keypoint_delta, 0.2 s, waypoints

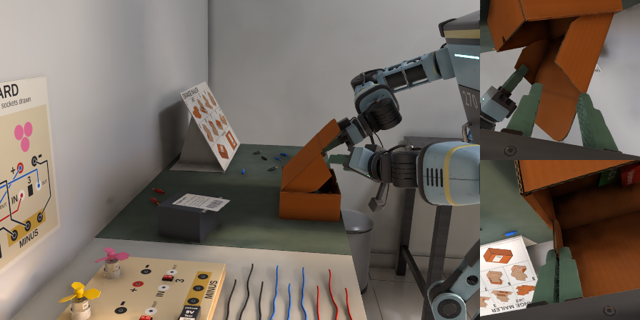R 238 321 1288, -83 54 10, -13 -3 -99, 2. L 247 293 1054, -46 19 87, -82 -45 -34, 40. Base. Camera 1232, 0 26 96, 100 -1 0

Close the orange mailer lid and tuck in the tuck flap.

R498501501502503494503504503 L480497486535483527536491509 B500500500
